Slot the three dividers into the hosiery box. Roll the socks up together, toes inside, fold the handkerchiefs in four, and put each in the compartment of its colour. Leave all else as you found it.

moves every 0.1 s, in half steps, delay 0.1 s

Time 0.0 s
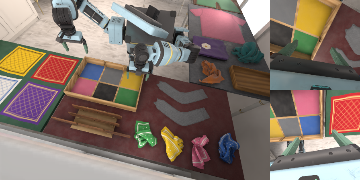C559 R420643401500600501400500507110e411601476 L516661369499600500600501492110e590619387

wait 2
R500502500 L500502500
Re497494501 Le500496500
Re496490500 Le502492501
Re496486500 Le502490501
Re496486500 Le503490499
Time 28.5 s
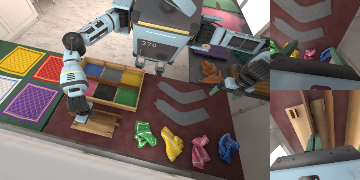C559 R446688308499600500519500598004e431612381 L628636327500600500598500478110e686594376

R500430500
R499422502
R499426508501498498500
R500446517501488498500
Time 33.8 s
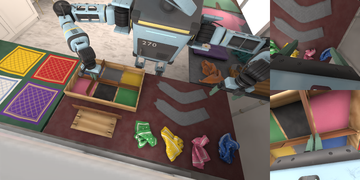C559 R446678374500600498402500520005e405605439 L628636327500600500598500478110e686594376

hold
R500500500
hold
hold
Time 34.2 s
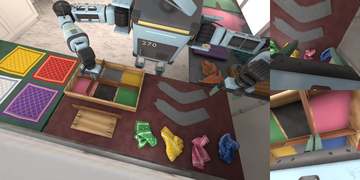C559 R446677374500600499402500520004e405605439 L628636327500600500598500478110e686594376

R500500500502500501500
R500498500504498500500
hold
R499496502503500499500
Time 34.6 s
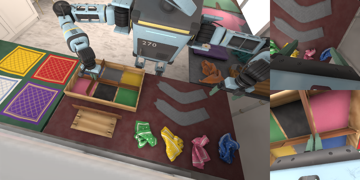C559 R446677374500600500402500520004e405605438 L628636327500600500598500478110e686594376

R500494504504500500500
R501494503504500500500
R501494503
R499494502503500499500
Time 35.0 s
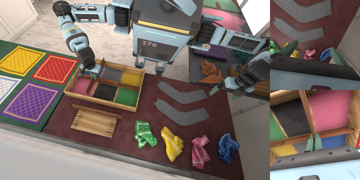C559 R446676375501600503402500520004e405605437 L628636327500600500598500478110e686594376

R499494502504500500500
R499498502504500500500
R500502500504500500500
R500506500505500498500
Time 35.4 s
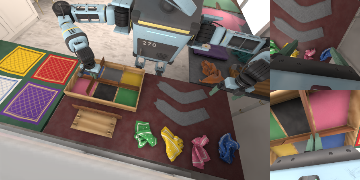C559 R446675375501600505402500520004e405605437 L628636327500600500598500478110e686594376

R500506500504500500500
R500506500503500499500
R501504498503500499500
hold
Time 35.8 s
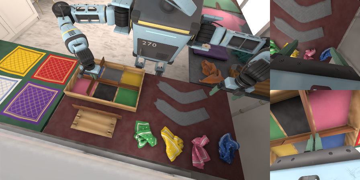C559 R446676375502600508402500520004e405605435 L628636327500600500598500478110e686594376

hold
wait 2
R500502500
R500506500
R500510500
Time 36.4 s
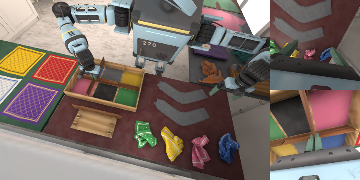C559 R446677375502600509402500520004e405605435 L628636327500600500598500478110e686594376

R500510500
R500510500
R500510500
R500510500
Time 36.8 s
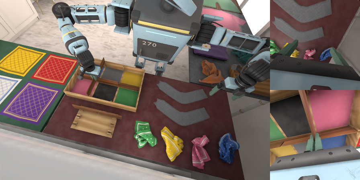C559 R446679375502600509402501520004e405606434 L628636327500600500598500478110e686594376

R500510500
R500510500
R500510500
R500510500
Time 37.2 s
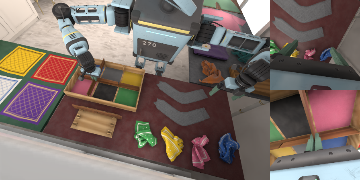C559 R446681375502600509402500520004e405606434 L628636327500600500598500478110e686594376

R500510500
R500510500
R500510500
R500510500
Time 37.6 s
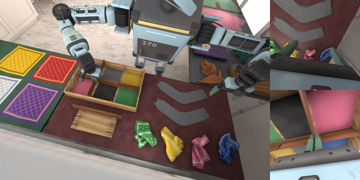C559 R446683375502600509402501520004e406607433 L628636327500600500598500478110e686594376

R502510501
R502510501
R499510502
R499510502
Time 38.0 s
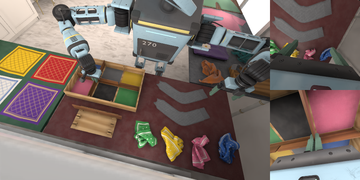C559 R446686375502600509402500520004e406607433 L628636327500600500598500478110e686594376

R500510500
R500510500
R500510500
R500510500
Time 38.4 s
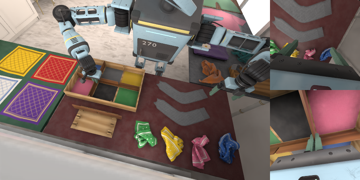C559 R446688375502600509402501520004e406608432 L628636327500600500598500478110e686594376

R500510500
R500510500
R500498500
hold
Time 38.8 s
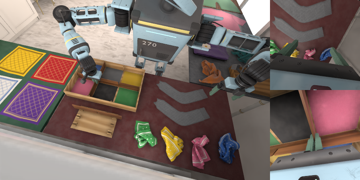C559 R446689375502600508402500520004e406609432 L628636327500600500598500478110e686594376

hold
hold
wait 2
R500500500500500500524
hold
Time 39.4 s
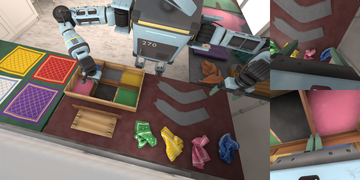C559 R446689375502600509402501520004e406609432 L628636327500600500598500478110e686594376

hold
hold
hold
hold
R500480500
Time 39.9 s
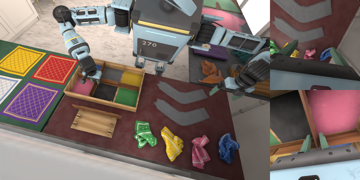C559 R446689375502600509402501520028e406609432 L628636327500600500598500478110e686594376

R500458500
R500440494
R501432485500504500500
R502450477500518500500
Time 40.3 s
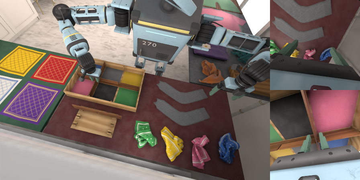C559 R446681375502600509402501520028e406607434 L628636327500600500598500478110e686594376

R503476471499530502500
R503492465499534502500
R502498460499534502500
R503500458499534502500
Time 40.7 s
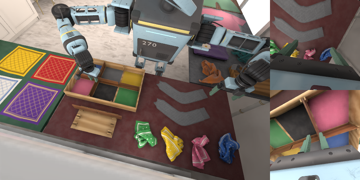C559 R446674369503600508408500538028e406605430 L628636327500600500598500479110e686594376

R504500456499534502500e505494464
R504500456499534502500
R501500458497534501500
R501500460497534501500
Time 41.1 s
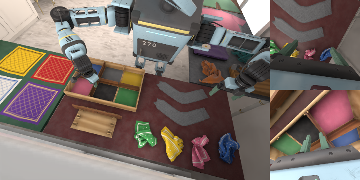C559 R447674359503600507420498561028e407605421 L628636327500600500598500478110e686594376

R503500458499534502500
R503500458499534502500
R503500458499534502500
R501500458497532501500
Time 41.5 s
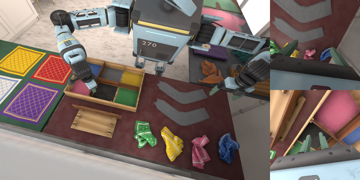C559 R448674350503600505439498579028e409606414 L628636327500600500598500478110e686594376

R501500458497532501500
R502500460499534504500
R503500458499534504500
R501500458499534502500e514496469
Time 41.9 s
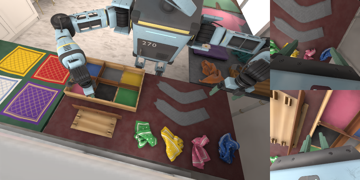C559 R448674341502600503461498592028e412606407 L628636327500600500598500478110e686594376

R501500458497534501500e517494468
R501498458497534501500
R503500458499534502500
R502502460499534502500
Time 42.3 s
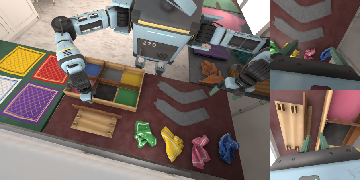C559 R448673331502600501486499599028e416606400 L628635327500600500598500478110e686593376

R502500460499532502500
R501504464499532502500
R501512468499528502500
R502526479497516501500
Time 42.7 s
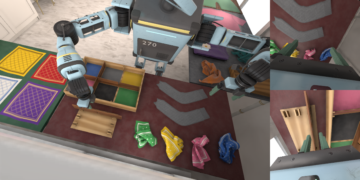C559 R449675322500600501514499599028e421607392 L628636327500600500598500478110e686593376

R500536489497506501500
R499526497
hold
hold
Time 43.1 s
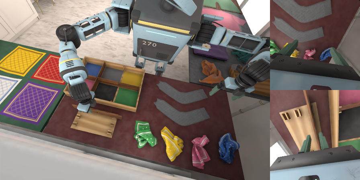C559 R449680320500600500520500598028e422610391 L628636327500600500598500478110e686593376

hold
R500516500
R497534501
R499542502e505512493
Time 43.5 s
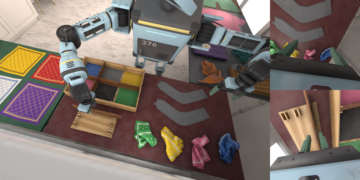C559 R449682320500600500519500598028e422610391 L628636327500600500598500478110e686593376

R500536500
R500522500
hold
hold
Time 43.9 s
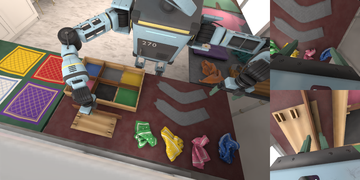C559 R449689320500600500519500598028e423613390 L628636327500600500598500478110e686594376

hold
R500500500500500500472
hold
hold
hold
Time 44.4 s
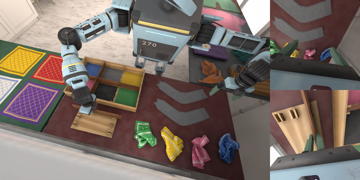C559 R449689320500600500519500598005e423613390 L628636327500600500598500478110e686594376

hold
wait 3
R500482500
R500464500
R501442498
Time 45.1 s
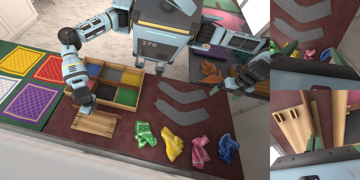C559 R449687320500600500519500598004e423612390 L628636327500600500598500478110e686594376

R503428499
R504422501
R504428506503498499500e493466506
R508448512503488499500e495472507
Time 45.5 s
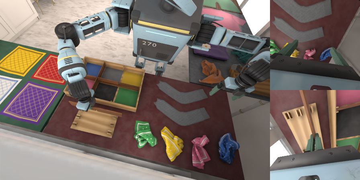C559 R449673320500600500519500598004e421607391 L628636327500600500598500478110e686594376

R514470518500478500500
R521484523498472499500
R522496528500468500500
R523498528500466500500
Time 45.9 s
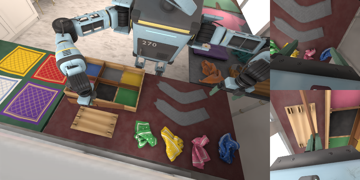C559 R452665324500600500505500600004e420603394 L628636327500600500598500479110e686593376

R525500529500466500500
R525502529500466500500
R525500529500468500500
R525500529500468500500
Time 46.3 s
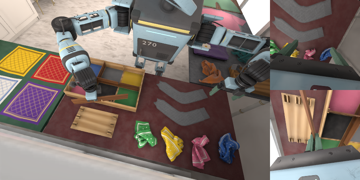C559 R457665330500600500479500598004e418603397 L628636327500600500598500478110e686593376

R525500529501468498500e495494509
R525500531501468498500
R523500530500466500500
R523500528500466500500
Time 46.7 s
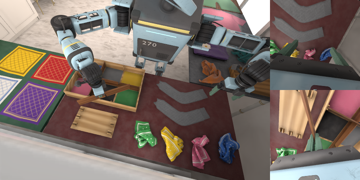C559 R463665337500600500456500590004e416602399 L628636327500600500598500478110e686593376

R525500529502468501500
R525500529502468501500
R525500529500466500500
R525500529500466500500
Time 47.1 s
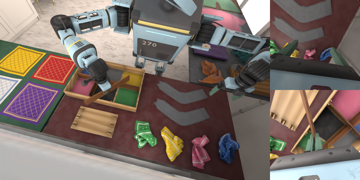C559 R468665343500600501434499575004e416603400 L628636327500600500598500478110e686593376

R525500529501468498500
R525500529501468498500e499494502
R525500529500468500500
R525500529500468500500
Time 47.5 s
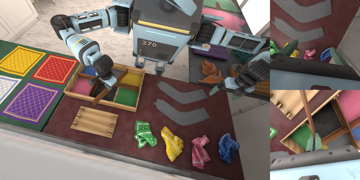C559 R474665350500600501417500556004e415602400 L628636327500600500598500478110e686593376

R525500531500468500500
R523502528500466500500
R522504528500468500500
R524514533500476500500
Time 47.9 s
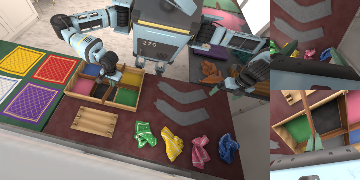C559 R479665356500600500406500534004e416603400 L628636327500600500598500479110e686593376

R526524538500484500500
R523528535500490500500
R515526527
R508516514
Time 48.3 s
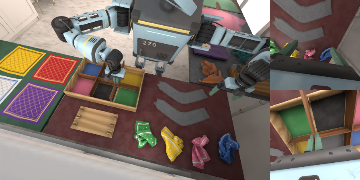C559 R484670364500600500402500520004e416605400 L628636327500600500598500478110e686593376

hold
hold
hold
R499500502
R497500503503500499500
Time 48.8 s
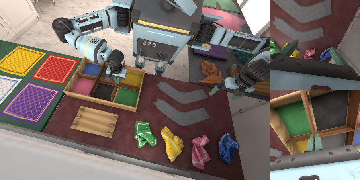C559 R485672366500600500402500520004e416606399 L628636327500600500598500478110e686593376

R497504503e497496503
R497506501e500496500
R497506501
R499506502
